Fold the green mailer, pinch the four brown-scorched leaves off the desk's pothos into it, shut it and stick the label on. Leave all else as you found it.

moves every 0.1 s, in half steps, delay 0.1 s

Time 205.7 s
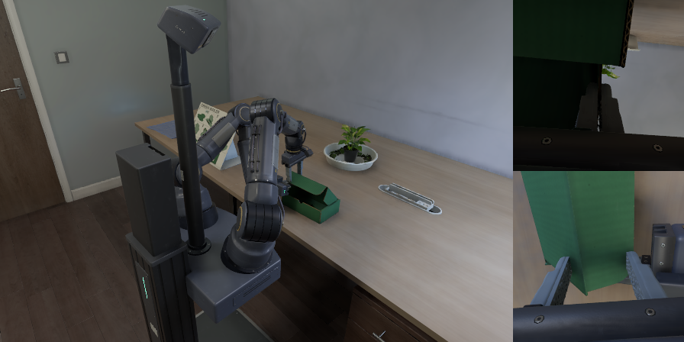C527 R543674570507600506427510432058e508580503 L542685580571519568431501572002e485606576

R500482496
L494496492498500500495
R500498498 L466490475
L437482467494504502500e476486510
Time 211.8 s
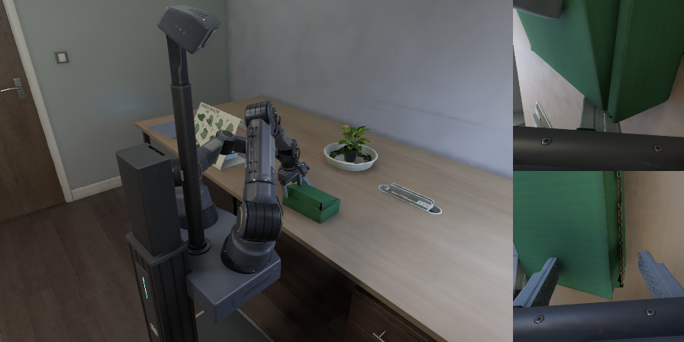C527 R541691569515598514428520433084e504584506 L567701587556557440462582542000e465643595

R492516490
R496516494
R498518496
R498520496
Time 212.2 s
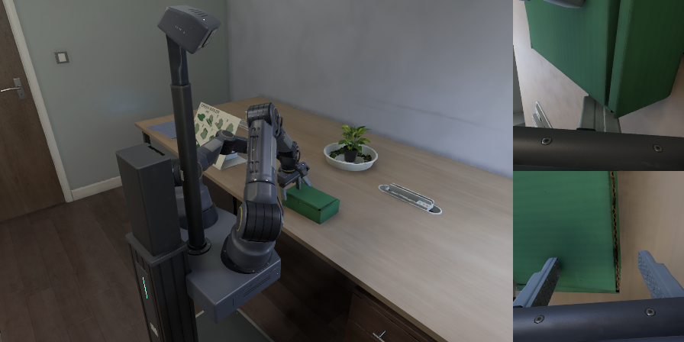C527 R540694568512599511428516433084e506585508 L567701587556557440462582542000e465643595

hold
R498506496
hold
hold
R500464494 L492480522500478494526
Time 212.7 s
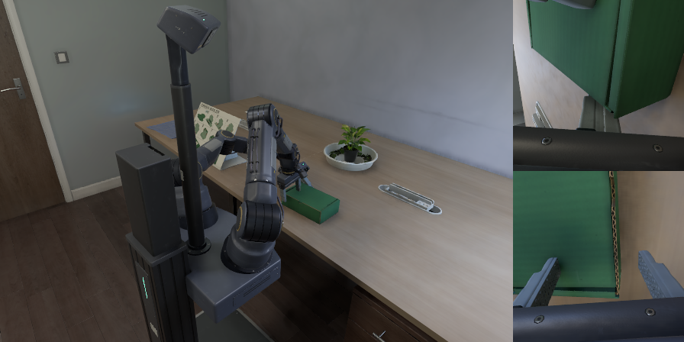C527 R540696568513598512428517433084e506586508 L567701587556557440462582542000e465643595

R504424488498500504460e504482486 L481460544500458486500e407480528
R510402482500500502460e503454456 L473446554498450484500
R516404474502500502460e511450452 L475448552496450484500
R523406468502500502460 L481448554494450482500
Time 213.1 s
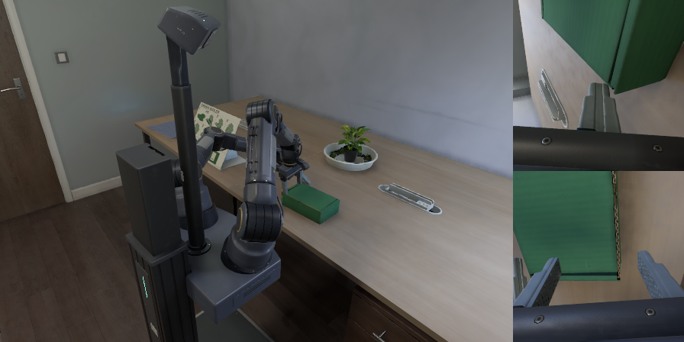C527 R541683566511599511428516433075e506580502 L564694595573552456459585532001e449639600

R525412468500500504460 L483450554494452482500
R525410468500500504460 L483446556492452482500
R525410468502500502468 L483446554490452482500
R523408466502500502500 L485446554490452480500
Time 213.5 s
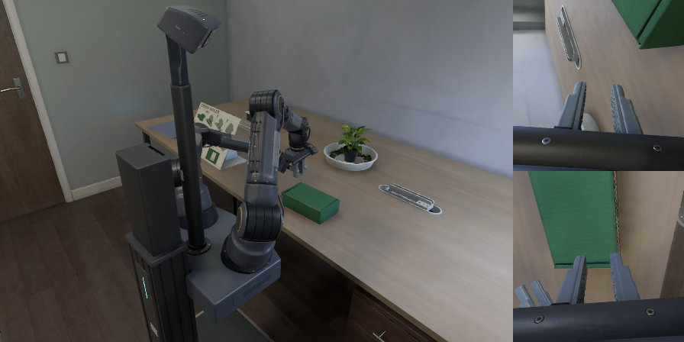C527 R546666561509599512427515433025e509570490 L560684606589541481461591515026e434635601

R523410468502500502500e507476456 L485444554490454480500
R525412468502498502500e507480460 L485446554488454478500
R523410468 L485444556486454476500
R525410466500500502500 L485444554486454476500
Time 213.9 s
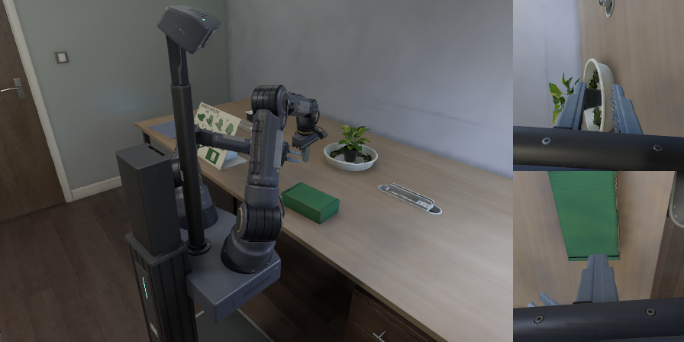C527 R552644554507599514427515433000e511563479 L556671620596525515476597493026e425636600

R523418468502500504500 L483444552486456476500
R514448478 L483444554486456476500
R504482492500500500500 L481446554486456474500
L481446552486456474500
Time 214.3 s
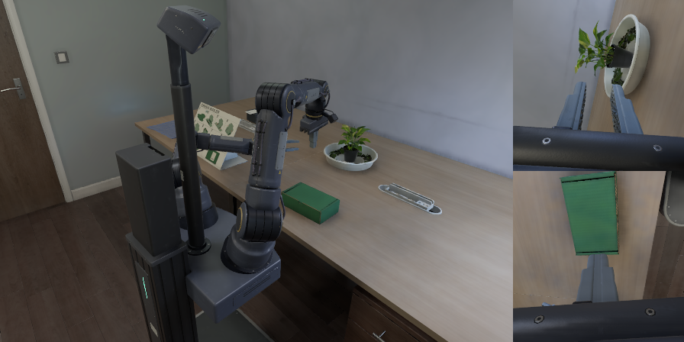C527 R556627548505599515427514433000e514560471 L552659632589511545499598478026e423642600

L479446552486456474500
R498500496 L479446550486458474500
L479446550487456472500
L477446550487456472500
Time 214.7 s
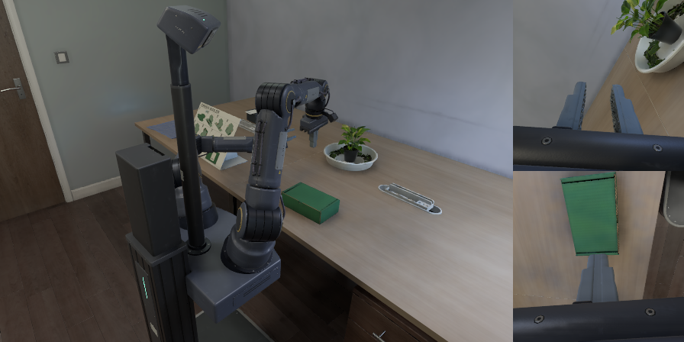C527 R556627548506599514427514433000e514561472 L548648644571502570526592471026e428648600

L477446550489458470500
L477446550489458470500
L477448548489458472500
L475448546489458472500
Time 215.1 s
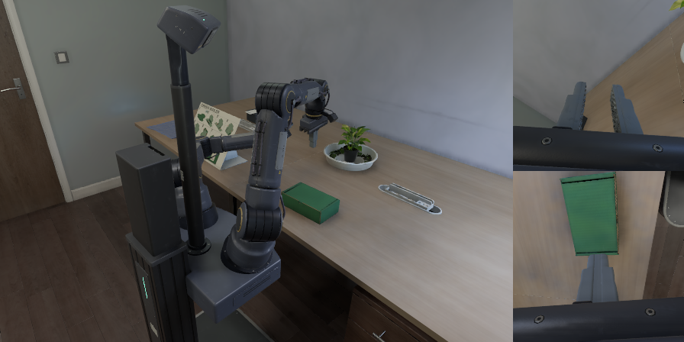C527 R556627548506599514427514433000e514560472 L543637656545497589554580476026e439650600

L475448544491458472500
L475448544491458472500
L475446546491456470500
L473448546493456470500
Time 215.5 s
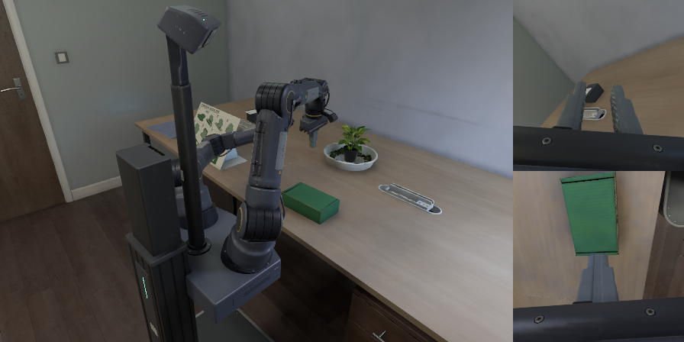C527 R556627548506599514427514433000e514560472 L538626666514499599575565490026e454647598

L475452540494460474500
L486468522496476484500
L494486504
L498494498500498500500
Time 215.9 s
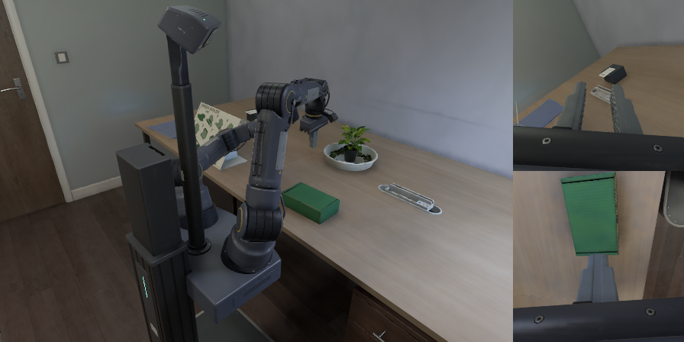C527 R556627548506599515427514433000e514560472 L533617674487504599586550509026e469639593

L498496498
hold
hold
hold
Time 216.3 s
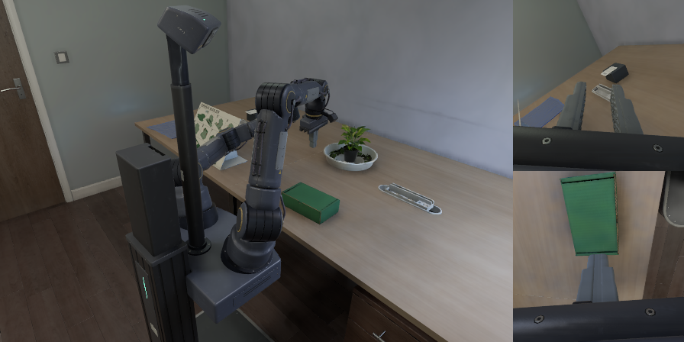C527 R556627548505599515427514433000e514560472 L533617675486504599586550510026e470638593

hold
R500500496
hold
hold
R500498498
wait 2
Le494474502
Le490456504
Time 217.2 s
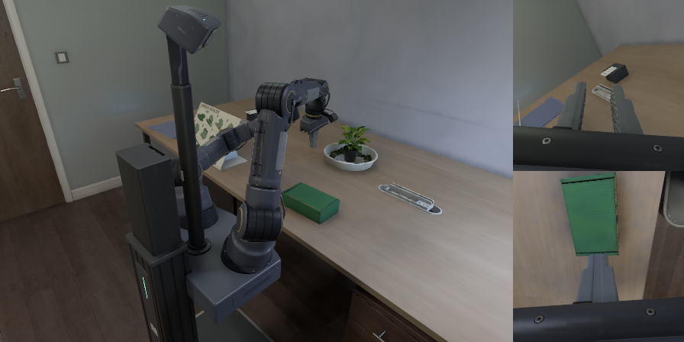C527 R556627548505599514427514433000e514560472 L533617675486504599586550510026e470638593

L498496498e488454500
Le494458498
Le494454494
Le496450492
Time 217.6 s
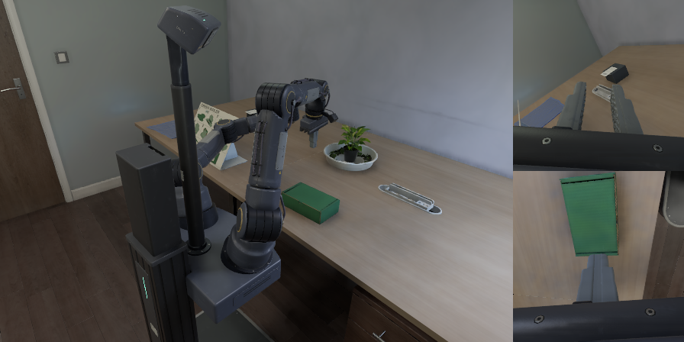C527 R556628548505599514427514433000e514561472 L533617675486503599586550510026e467629594

Le500460492
Le502460490
Le502458486
Le504460484
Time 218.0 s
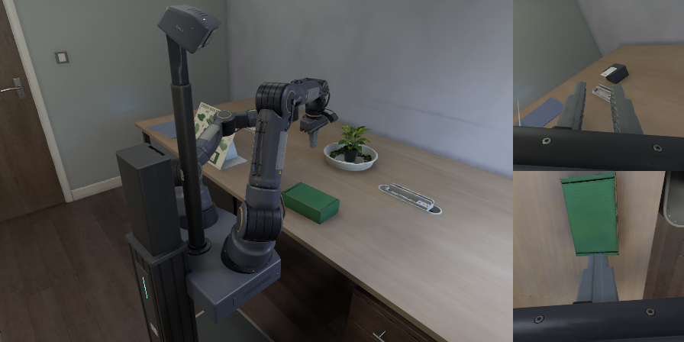C527 R556627548505599514427514433000e514560472 L533617675486503599586550510026e466619592

hold
hold
hold
hold
hold
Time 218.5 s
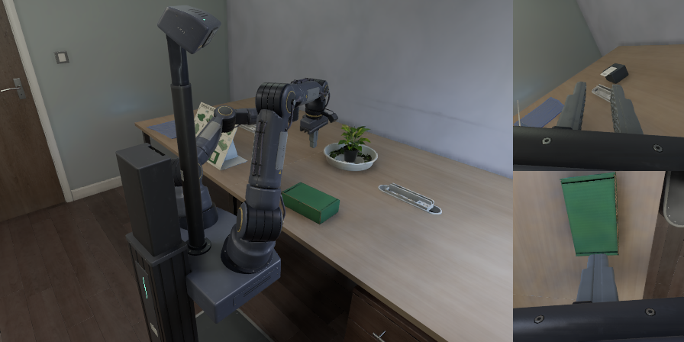C527 R556627548505599514427514433000e514560472 L533617675487504599586550510026e467614590

B499502499
B498506497
B496511494
B494515492
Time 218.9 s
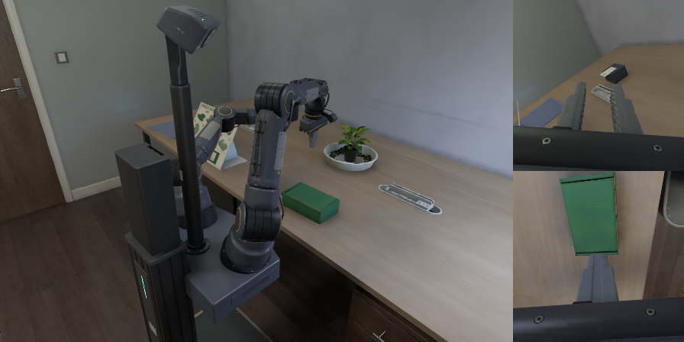C527 R555627548505599515427514433000e513560472 L533617675487504599586550509026e466614591

B493518490
B491523487
B490527485
B488531483
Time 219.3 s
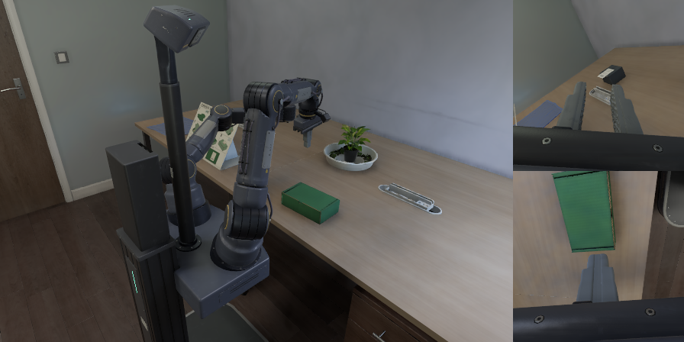C527 R550627548506599514425514435000e505560474 L532617676490504599586550507026e462614594

B487534481
B486537479
L498498498 B485541477
B484544475
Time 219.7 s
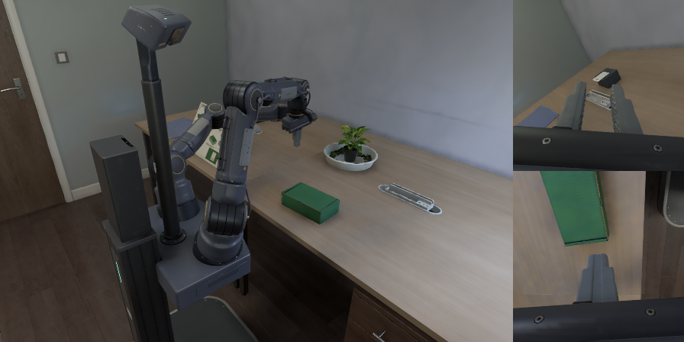C527 R539627551507599514421514440000e491560478 L529617679497504600587550501026e455614601

B482548473
B481552472
B480554471
B479557468
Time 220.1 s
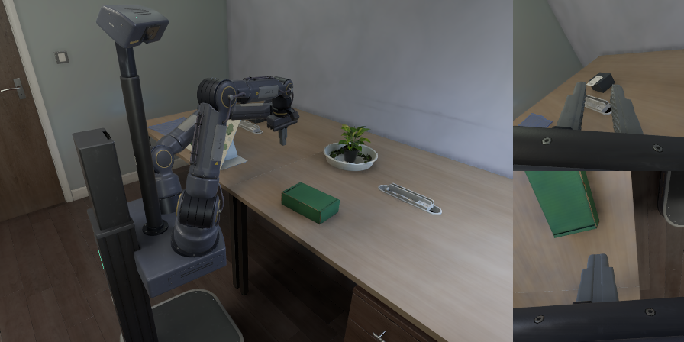C527 R526627554508599513416514447000e473560486 L526617683505504600586550494026e447614611

B478559467
B478562465
B477563465
B477564465
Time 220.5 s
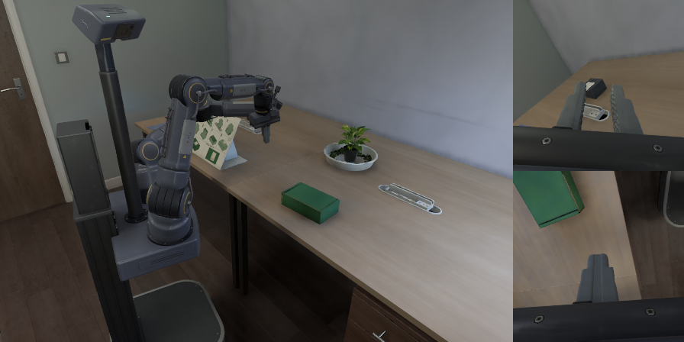C527 R509627560509599512411514456000e450560497 L523617688515504599585550485026e437614624

B476567463
B476568462
B475569462
B475569462
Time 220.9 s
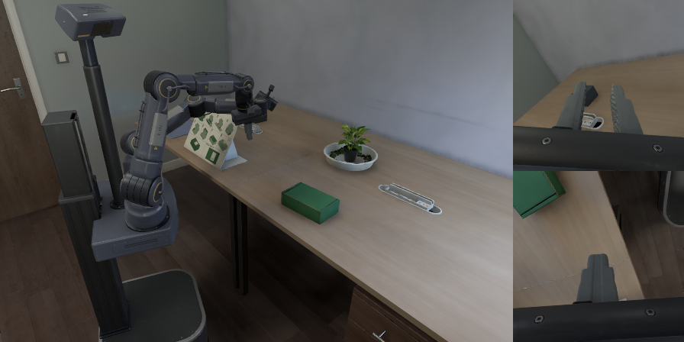C527 R492627569511599511407514466000e426560513 L520617695526504596583550476026e427614641

B475571461
B475571461
B475570461
B475570461
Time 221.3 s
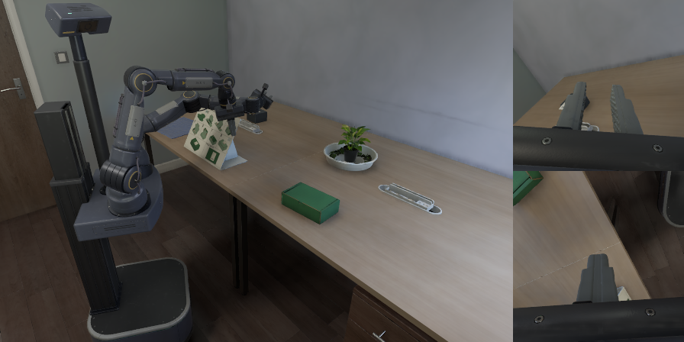C527 R475627580512599510404514477000e403560532 L517617702537504593580550466026e419614659

B475571460
B475570461
B475568463
B475568462
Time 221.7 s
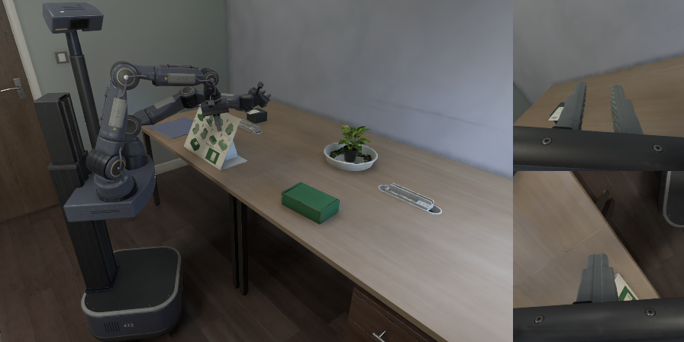C527 R461627591513599509402514488000e383560554 L516617708547504588576550458026e414614678

B476566463
B477565464
B478563465
B479559467
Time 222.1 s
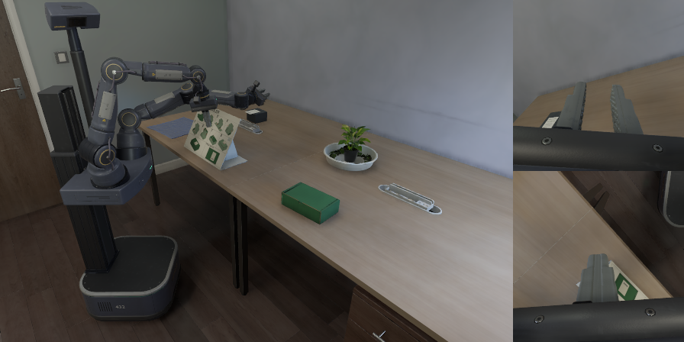C527 R446627607514599507401514500000e365560577 L516617716557504582570550449026e410614696

B478559467
B480555470
B480554470
B482549473
